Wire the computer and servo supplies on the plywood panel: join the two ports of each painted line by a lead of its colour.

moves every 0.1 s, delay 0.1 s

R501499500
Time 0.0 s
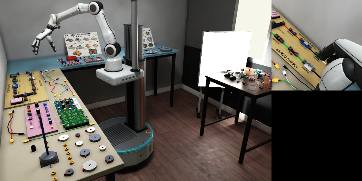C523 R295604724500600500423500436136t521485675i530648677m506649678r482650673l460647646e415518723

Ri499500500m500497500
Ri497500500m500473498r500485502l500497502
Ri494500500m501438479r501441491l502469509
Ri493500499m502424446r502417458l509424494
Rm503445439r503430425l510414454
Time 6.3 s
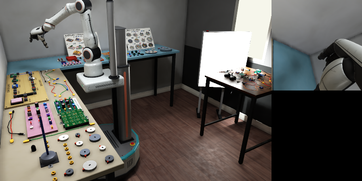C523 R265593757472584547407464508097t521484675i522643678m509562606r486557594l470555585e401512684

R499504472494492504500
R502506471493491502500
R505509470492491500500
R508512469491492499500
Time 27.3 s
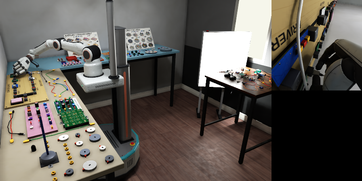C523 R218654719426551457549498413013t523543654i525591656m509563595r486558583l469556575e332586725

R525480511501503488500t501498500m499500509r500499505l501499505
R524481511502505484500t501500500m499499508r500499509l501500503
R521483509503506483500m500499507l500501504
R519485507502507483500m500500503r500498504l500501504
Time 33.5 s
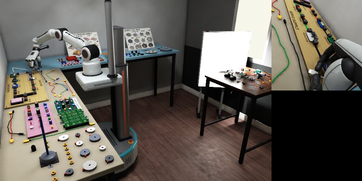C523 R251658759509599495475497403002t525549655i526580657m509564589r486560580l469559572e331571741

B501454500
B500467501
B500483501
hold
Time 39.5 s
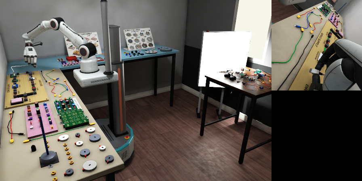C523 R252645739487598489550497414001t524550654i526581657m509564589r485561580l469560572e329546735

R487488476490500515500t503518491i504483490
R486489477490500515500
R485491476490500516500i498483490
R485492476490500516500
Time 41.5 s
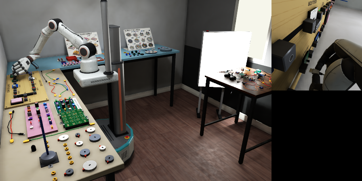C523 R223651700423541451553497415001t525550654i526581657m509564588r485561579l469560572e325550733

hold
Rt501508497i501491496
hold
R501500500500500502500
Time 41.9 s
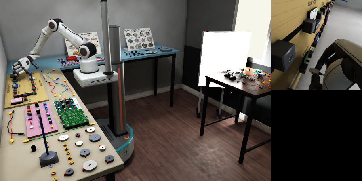C523 R223651700423541451553497415002t525550655i526581657m509564588r486561579l469560572e325550733

R501502500501500503500
R501504500501500503500
R501503499
R501504500
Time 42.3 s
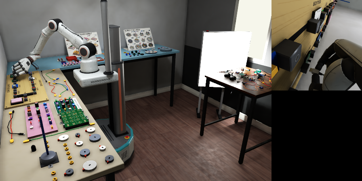C523 R223652700422538451553500415002t525550655i526581657m509564588r486561579l469560572e324551733

R501504500
R501503500
hold
Rt501510496i502489495m500500501
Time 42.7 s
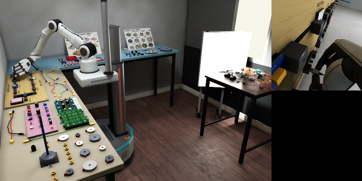C523 R223654700422538451553500415002t525550655i526581657m509564588r486561579l469560572e324552733

R501500499t502512495i503487493
Rt502514494i503485492
R501500500t503516493i503484491
R501501500t503518492i503482490
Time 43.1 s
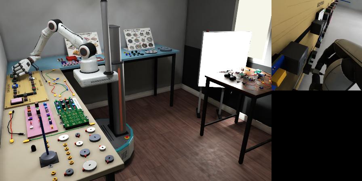C523 R223654700422539451553500415001t524550654i526581656m509564589r486561579l469560572e324552733

R501502500
R501503500
R501503500
hold
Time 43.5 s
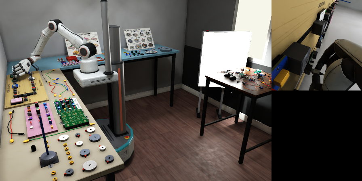C523 R223654700422538451553500415001t524551654i526581656m509564589r486561579l469560572e323552733

hold
R501503500
R501504500
R501505500
R501506500
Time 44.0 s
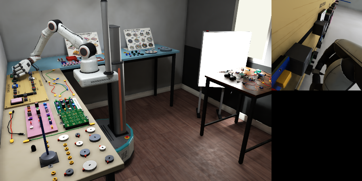C523 R223655700422539451553500415001t524551654i526581656m509564589r486561579l469560572e323553734

R500504500
R501503500
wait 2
R501502500t502509497i502491496
R501500500t500499500i500499500
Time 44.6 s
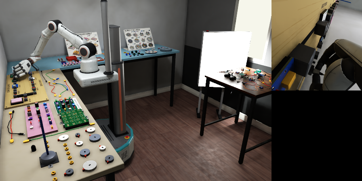C523 R223656700422539451553500415001t524551654i526581657m509564589r486561579l469560572e323553734

Ri500501500
Rt500498500i500501500
R501500499i500502499
Rt500499499
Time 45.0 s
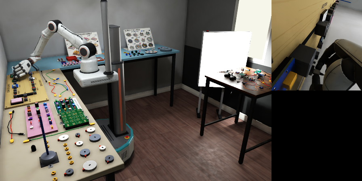C523 R223656700422539451553500415005t524548655i526584657m509564589r486561579l469560572e323553734

hold
R501499500
R502498501t501499500
R509494504500501499500
R517490508501502497500t500500501i499501500m500499503r500499502l500499502
R523485511501504493500m500498507r501497506l500498505
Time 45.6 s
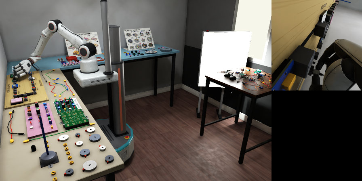C523 R226654702422540453551500414006t524547654i525585656m509564590r486561580l468560572e325550734

R525482511501506489500t500501500i500501500m500499508r501498504l500498504
R524481510501508487500i500501500m499500509r501498509l501498507
R520483508500509486500m499500508r499499507l501500505
R518485508498509486500m500498505r499500505l502498507
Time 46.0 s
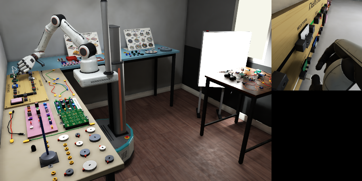C523 R235648707424553461542493409006t524547654i525586656m509562600r487558588l469557579e336538733

R517487508496509487500m500500503r499500503
R517491508495509487500m500500503r500500503
R516494507495509487500l500500501
R516495507494509488500r500499502
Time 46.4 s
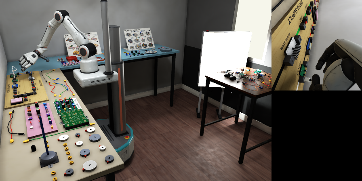C523 R243644711432566468526481405005t524548654i525587657m509561604r486558593l470555584e342532732

R517494508494509487500
R517492509494509487500
R517490508494509488500
R519488510494509488500
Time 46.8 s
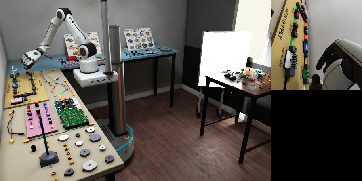C523 R250642715441576471507469405005t524548654i525587657m509561605r486557594l470555584e348528732

R522487511495509488500
R524487512496507491500
R524487512497504494500
R515492508499502497500
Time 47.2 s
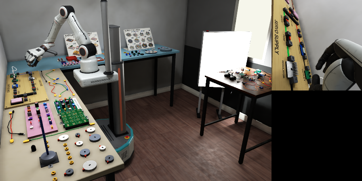C523 R260637721450582472490463408005t524548654i525587657m509561605r486557594l470555584e356523731

hold
hold
R500500499
hold
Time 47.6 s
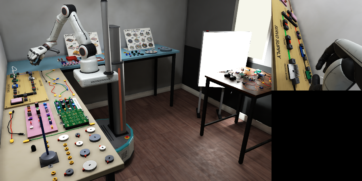C523 R263636722451583472488463408005t524548654i525587657m509561605r486557594l470555584e357523731

hold
hold
R500500499
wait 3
B500505500
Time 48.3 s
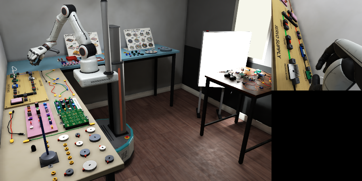C523 R262636722451583472489463408005t524548654i525587657m509561605r486557594l470555584e357523731

B500517500
B500530500
R502499497500500500500 B500536500
B500531500
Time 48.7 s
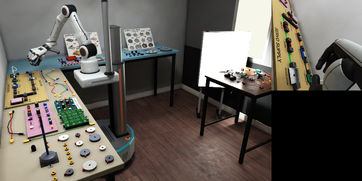C523 R267636714451583472489462408005t524548654i525587657m509561605r486557594l470555584e362523721

B500517500
hold
hold
hold
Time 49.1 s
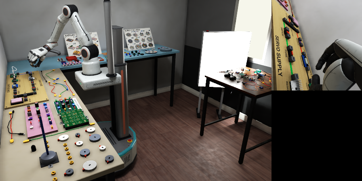C523 R269636708451583472488462408005t524548654i525587657m509561605r486557594l470555584e364523718

R501499499
hold
hold
hold
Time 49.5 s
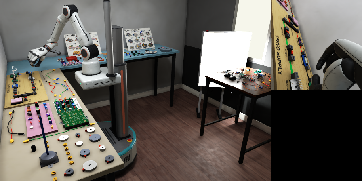C523 R269636708451583472488462408005t524548654i525587657m509561605r486557594l470555584e364523718

R508502499500501499500
R515504497499502497500
R520505496497504493500
R521506496496506489500
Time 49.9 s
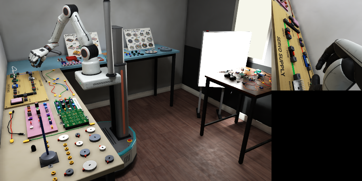C523 R274638708454584472485461409005t524548654i525587657m509561605r486557594l470555584e366522717

R519505497496508487500
R516505497496509486500
R513504497496508486500
R511504498496508486500
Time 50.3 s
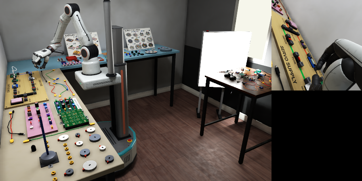C523 R282641707468590471466461414005t524548654i525587657m509561605r486557594l470555584e369520716

R510504498496509486500
R510504498496509486500
R510505498497509486500
R510506498497509486500
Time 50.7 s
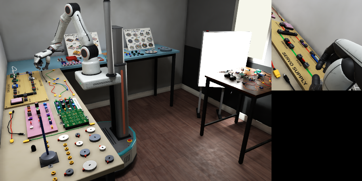C523 R287643706483594469447465423005t524548654i525587657m509561605r486557594l470555584e370520715

R510507498496509486500
R510510497496509487500
R509516497497508487500
R506520496498507488500
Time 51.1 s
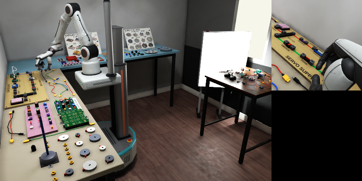C523 R293648705501593464429476434005t524548654i525587657m509561605r486557594l470555584e369520715

R503521496498505492500
R502518496499503495500
R501510497
hold
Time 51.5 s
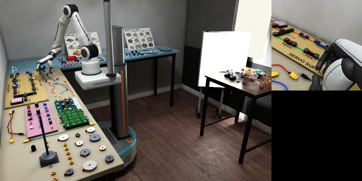C523 R294656703508592462424481438005t524548654i525587657m509561605r486557594l470555584e364523718

hold
hold
R501499500
hold
hold
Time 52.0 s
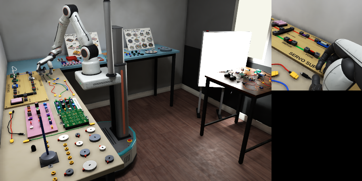C523 R294656703507593463424481438005t524548654i525587657m509561605r486557594l470555584e364523718

R500499500
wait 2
R501500500
R501501499500499500500
R500507495499493498500
R499514491497486497500
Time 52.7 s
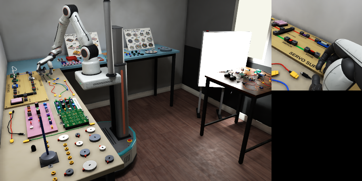C523 R294658702512592462428482433005t524548654i525587657m509561605r486557594l470555584e362524719

R499518490496483496500
R501518489496483496500
R503516491498489498500
R505514493499496499500
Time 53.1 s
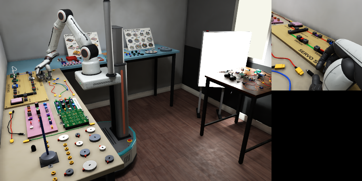C523 R295666698524589462443482420005t524548654i525587657m509561605r486557594l470555584e350533722

R508507497501505497500
R511502501503512495500t500499501
R515502502504515494500
R516501504505516494500t500497502
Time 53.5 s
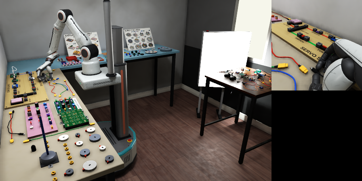C523 R299667698524589462431489429003t525550653i525587657m509561605r486557594l470555584e353530721

R515501504505515494500t500496502
R514501503504515494500
R513500502504515494500t499496502i500499500
R512499502504514495500
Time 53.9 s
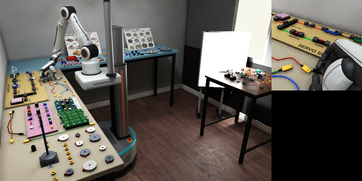C523 R305667700524589462415500447006t525547654i525587656m509561605r486557594l470555584e361524718

R508499501503508497500
Rt499498501
R500500500501500500500t500500501
hold
